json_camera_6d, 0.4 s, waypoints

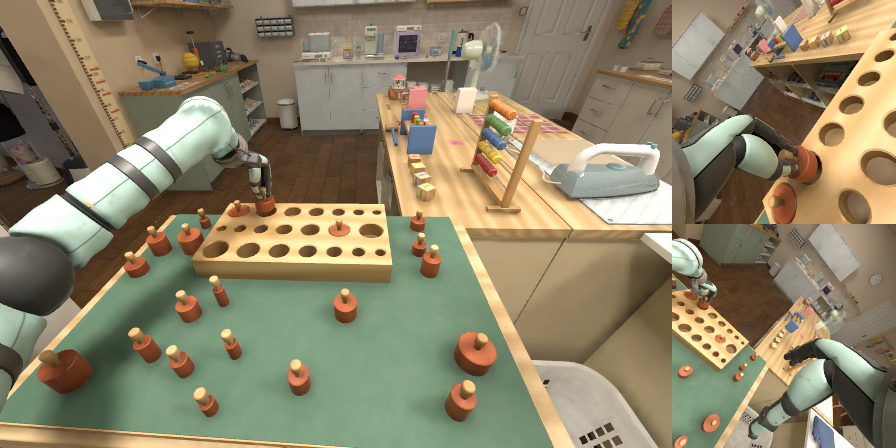R 137 -148 151, 4 80 59, 12 -59 79, 81, tips 13 -10 103, 18 89 104, 3 90 105. L -161 -67 605, 3 80 60, -27 58 -77, 2, tips 12 -31 105, 21 -46 106, 5 -46 105. Base. Head 7 20. Camera 410, -4 -80 -60
{"right": {"position": [0.137, -0.148, 0.151], "rotation": [-0.992, -0.042, 0.121, 0.122, -0.594, 0.795], "gripper": 0.081, "thumb": [0.013, -0.010, 0.103], "index": [0.018, 0.089, 0.104], "middle": [0.003, 0.090, 0.105]}, "left": {"position": [-0.161, -0.067, 0.605], "rotation": [0.961, 0.141, -0.237, -0.274, 0.579, -0.767], "gripper": 0.002, "thumb": [0.012, -0.031, 0.105], "index": [0.021, -0.046, 0.106], "middle": [0.005, -0.046, 0.105]}, "base": [0.000, 0.000, 0.000], "head": [0.129, 0.354]}

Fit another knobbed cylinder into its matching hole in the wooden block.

{"right": {"position": [0.136, -0.148, 0.151], "rotation": [-0.992, -0.044, 0.120, 0.123, -0.595, 0.794], "gripper": 0.081, "thumb": [0.013, -0.010, 0.103], "index": [0.018, 0.089, 0.104], "middle": [0.003, 0.090, 0.105]}, "left": {"position": [-0.161, -0.064, 0.608], "rotation": [0.962, 0.137, -0.236, -0.271, 0.579, -0.769], "gripper": 0.000, "thumb": [0.013, -0.036, 0.102], "index": [0.020, -0.042, 0.106], "middle": [0.005, -0.044, 0.104]}, "base": [0.000, 0.000, 0.000], "head": [0.127, 0.355]}
